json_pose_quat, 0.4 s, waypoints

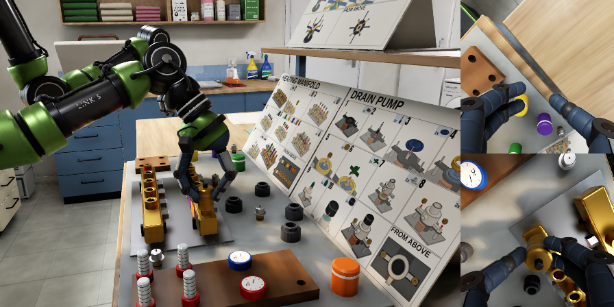R 509 -132 107, -1 1 -100, -89 47 1, 20, tips 0 -20 145, 12 16 146, -12 19 146. L 514 449 160, 0 0 -100, 72 70 0, 28, tips 0 23 145, 12 -22 146, -12 -22 146. Base. Camera 404 -755 377, 23 93 -30, 97 -25 -2
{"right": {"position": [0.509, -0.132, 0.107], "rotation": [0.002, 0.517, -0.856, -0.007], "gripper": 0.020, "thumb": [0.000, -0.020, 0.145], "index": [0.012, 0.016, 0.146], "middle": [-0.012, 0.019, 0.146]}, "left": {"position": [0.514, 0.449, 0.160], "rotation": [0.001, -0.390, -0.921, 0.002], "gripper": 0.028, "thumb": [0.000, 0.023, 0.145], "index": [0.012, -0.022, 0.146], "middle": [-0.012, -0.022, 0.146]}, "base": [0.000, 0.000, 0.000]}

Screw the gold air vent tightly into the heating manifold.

{"right": {"position": [0.509, -0.132, 0.108], "rotation": [0.001, 0.182, -0.983, 0.001], "gripper": 0.001, "thumb": [0.000, 0.002, 0.135], "index": [0.012, 0.004, 0.142], "middle": [-0.012, -0.001, 0.138]}, "left": {"rotation": [0.000, -0.390, -0.921, 0.002], "index": [0.012, -0.022, 0.147], "middle": [-0.012, -0.022, 0.147]}}
